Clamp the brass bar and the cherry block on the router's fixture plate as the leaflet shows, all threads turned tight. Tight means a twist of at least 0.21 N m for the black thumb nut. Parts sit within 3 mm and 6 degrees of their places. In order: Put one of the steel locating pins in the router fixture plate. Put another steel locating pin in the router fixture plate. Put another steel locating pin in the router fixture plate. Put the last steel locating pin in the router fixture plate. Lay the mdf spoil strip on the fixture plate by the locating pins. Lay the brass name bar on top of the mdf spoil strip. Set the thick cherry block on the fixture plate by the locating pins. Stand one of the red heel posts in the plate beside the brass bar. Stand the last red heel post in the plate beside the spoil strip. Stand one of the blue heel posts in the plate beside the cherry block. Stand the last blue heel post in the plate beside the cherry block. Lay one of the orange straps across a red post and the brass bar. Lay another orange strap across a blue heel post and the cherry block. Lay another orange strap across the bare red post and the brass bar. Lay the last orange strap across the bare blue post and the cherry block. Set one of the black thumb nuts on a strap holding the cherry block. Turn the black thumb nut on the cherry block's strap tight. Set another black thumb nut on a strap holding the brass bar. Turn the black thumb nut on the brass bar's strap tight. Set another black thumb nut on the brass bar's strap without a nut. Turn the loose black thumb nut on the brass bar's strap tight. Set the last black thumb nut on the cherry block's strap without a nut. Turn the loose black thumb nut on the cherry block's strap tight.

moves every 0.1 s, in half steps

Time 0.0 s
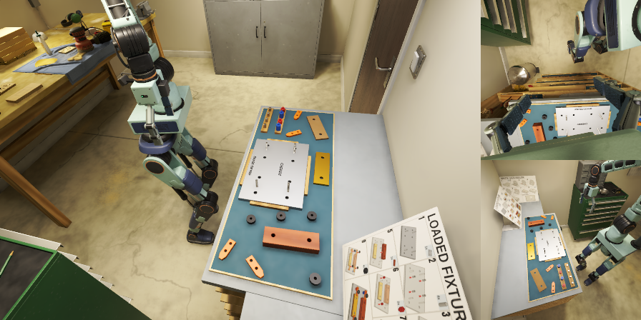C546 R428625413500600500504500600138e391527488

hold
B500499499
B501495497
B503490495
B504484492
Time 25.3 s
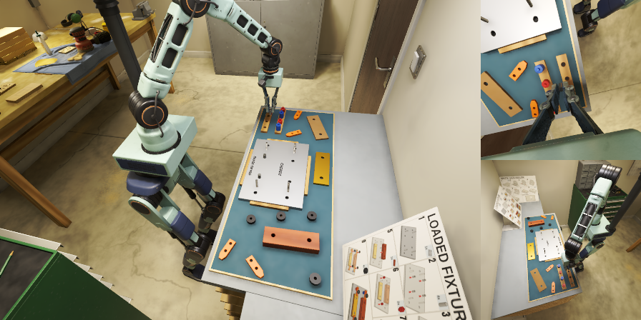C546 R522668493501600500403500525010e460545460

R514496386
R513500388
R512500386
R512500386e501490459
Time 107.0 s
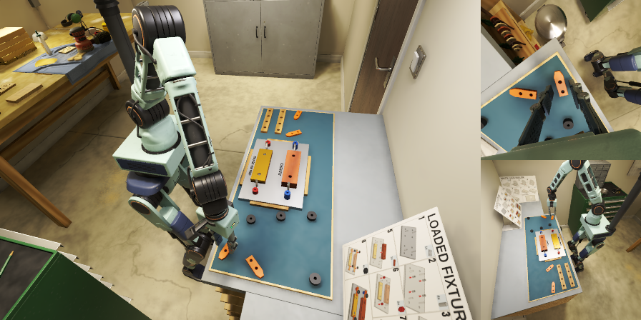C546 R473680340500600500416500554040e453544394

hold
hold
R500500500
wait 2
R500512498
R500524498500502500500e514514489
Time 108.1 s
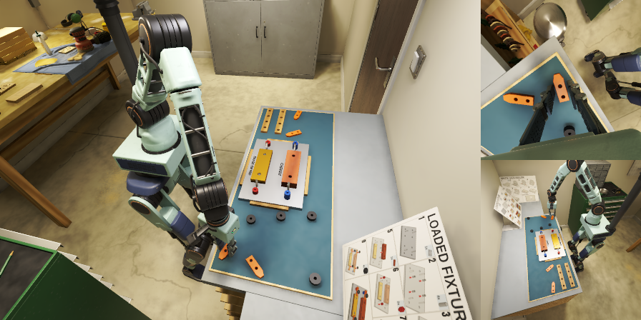C546 R473686339500600500416500555026e456548391

R500500500
hold
hold
hold
hold
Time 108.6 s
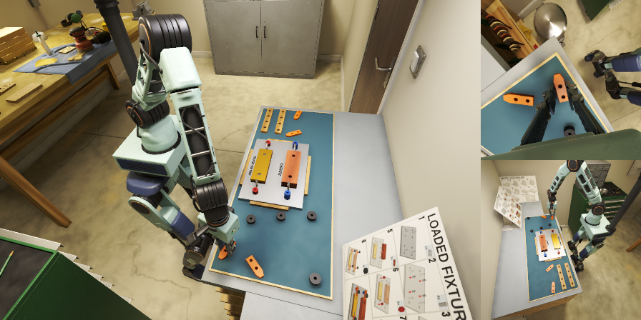C546 R473686339500600500416500555023e456548391

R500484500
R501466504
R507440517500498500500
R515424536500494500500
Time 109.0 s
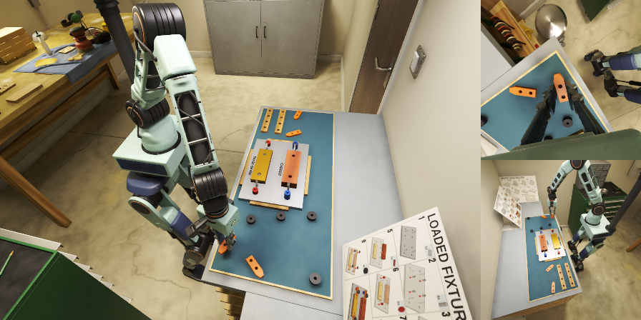C546 R474677342501600499416501554023e453544396

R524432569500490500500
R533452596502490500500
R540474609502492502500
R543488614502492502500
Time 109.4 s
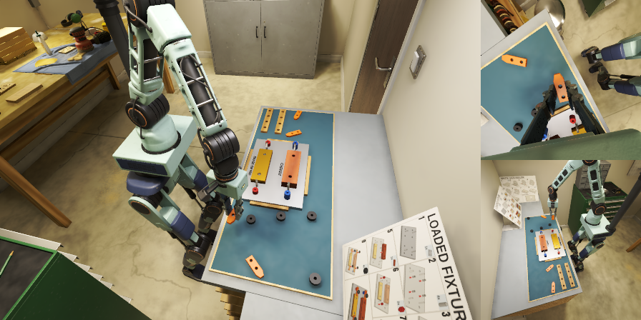C546 R481667363500600499412500548023e446535411

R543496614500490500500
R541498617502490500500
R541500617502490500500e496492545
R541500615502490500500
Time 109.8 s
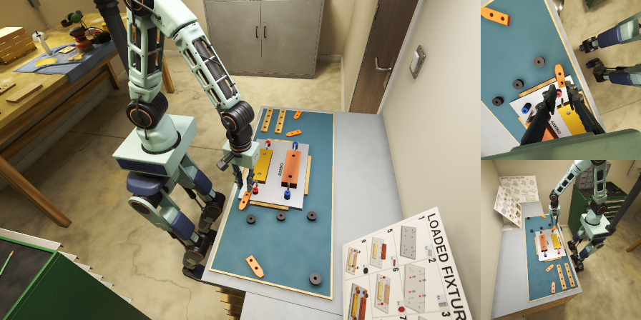C546 R491667388500600499409501541020e444532422

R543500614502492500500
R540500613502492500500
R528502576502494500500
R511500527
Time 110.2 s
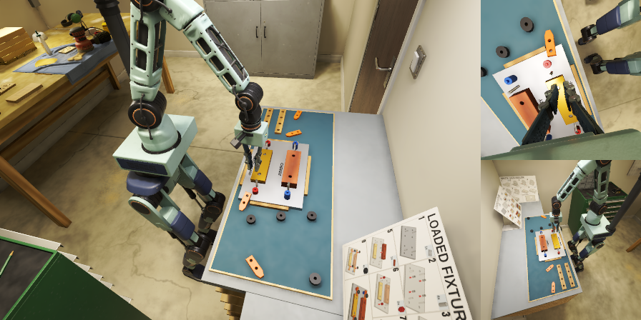C546 R498667408500600499407500536015e444532429

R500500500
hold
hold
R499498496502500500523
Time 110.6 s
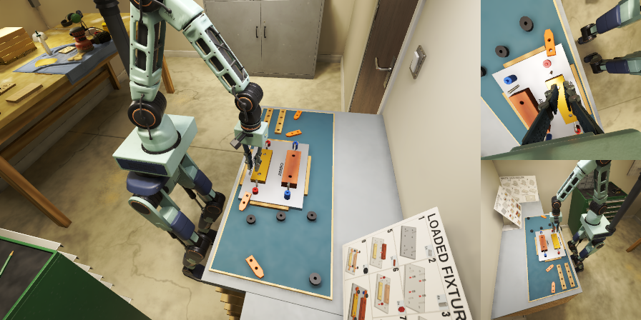C546 R498667407500600500407500537015e444532429

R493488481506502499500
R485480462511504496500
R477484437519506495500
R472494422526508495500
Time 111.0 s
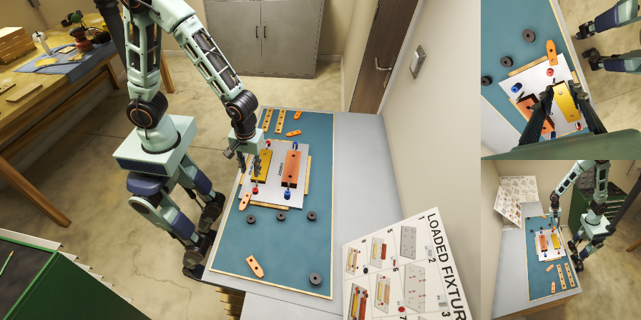C546 R494664397503599511408499540038e441531424

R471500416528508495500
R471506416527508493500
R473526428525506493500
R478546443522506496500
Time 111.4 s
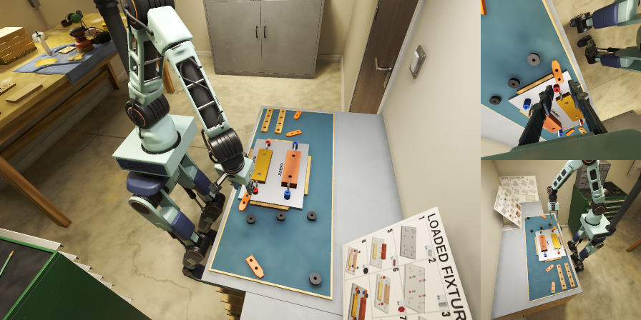C546 R488668381509595531410494544038e446535409

R488554468512502498500
R496550491e534526472
R498530502498500500500
hold
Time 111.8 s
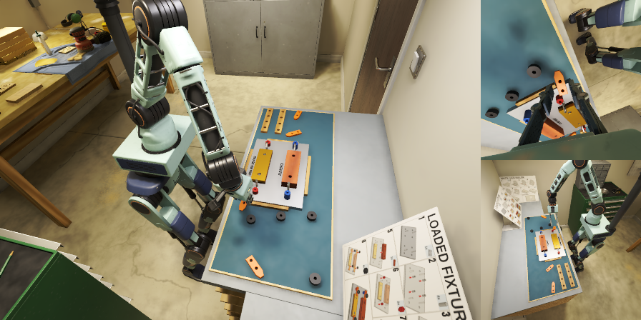C546 R487676378510594534411493544038e453542400

hold
hold
hold
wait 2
R500502500
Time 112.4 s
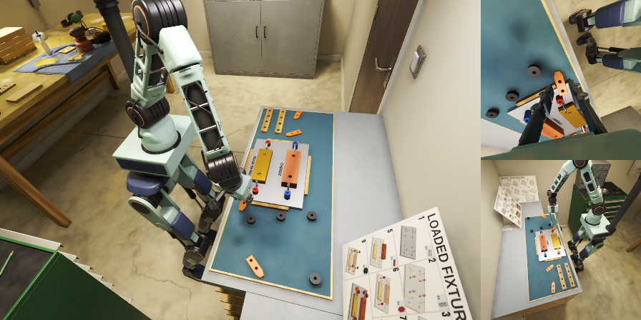C546 R487676378510594534411493545038e453541401

R502506502
R503510504498500500500
R503510506
R501510506
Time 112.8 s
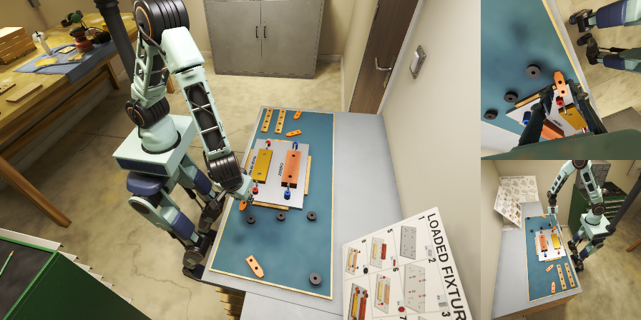C546 R487678379509594533411493545038e454542400

R501512504
R500512502
R501510504
R501510504
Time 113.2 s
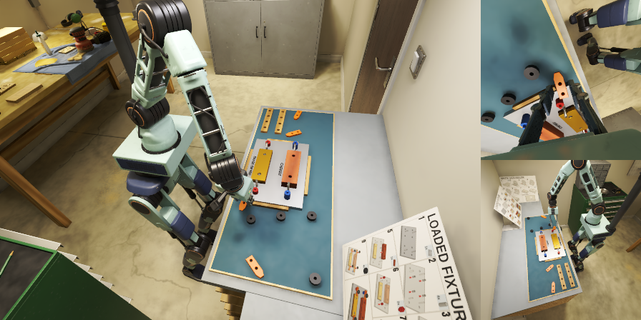C546 R487680380509594533411493544038e455543400

R503510504
R503510504
R501510504
R499510504
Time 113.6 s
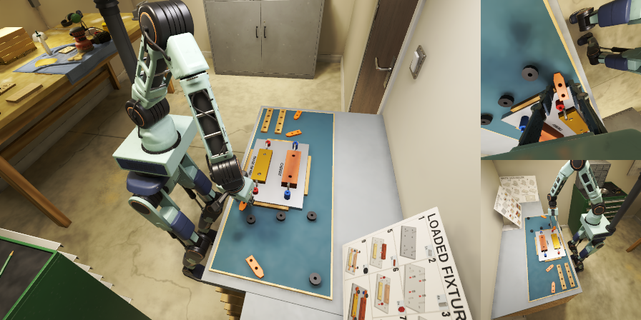C546 R488683381509594533411493545038e456544399

R500508502
hold
hold
R500500500500500500477
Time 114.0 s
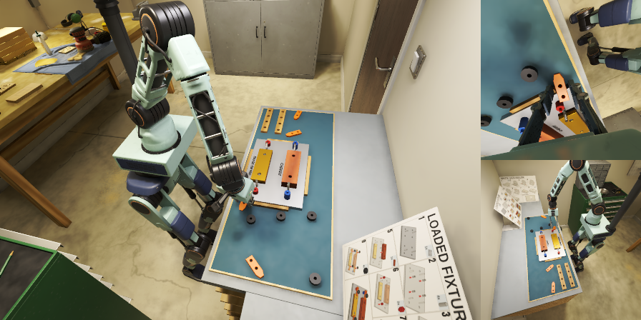C546 R488683381509594533411493545037e457544398

hold
hold
hold
hold
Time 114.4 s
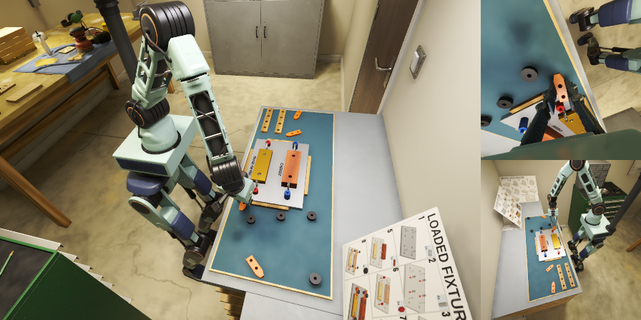C546 R488684381509594533411493545023e457544398

hold
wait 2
R500466500
R500430502
R505410515496498501500
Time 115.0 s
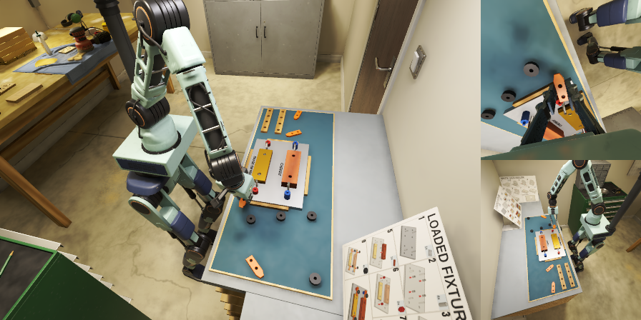C546 R488676381510594532411494545023e453540402

R512414532492494501500
R523440559490492502500
R531472582488492502500
R535490593488492502500
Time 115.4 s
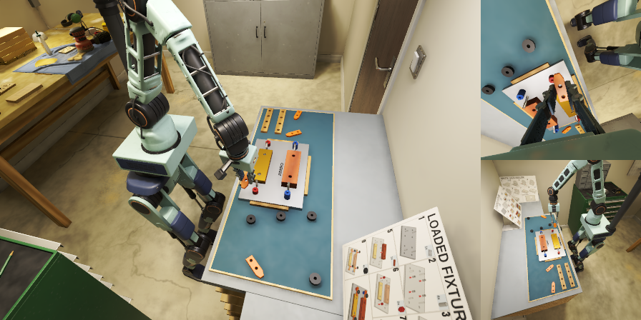C546 R492663393507596525409496541023e443532416

R538496599488492502500
R536500597488492500500
R536502599488492500500
R536500597488492502500
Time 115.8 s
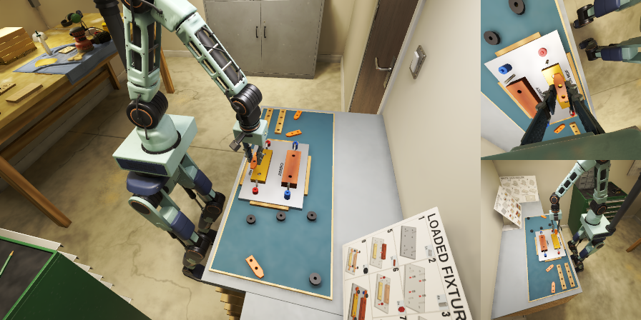C546 R500663414505599516406499535023e441530425

R535500595488492502500
R535500595490492502500
R536500597488492502500
R535506595488492502500
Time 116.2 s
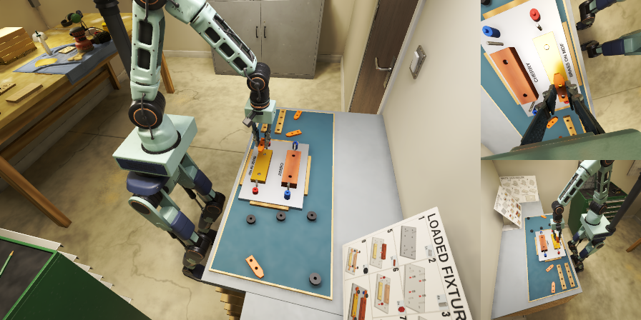C546 R508663435502600506404500529023e445532434

R532514590490492502500e533520551
R521532561494494501500
R510544531496498501500
R503530508
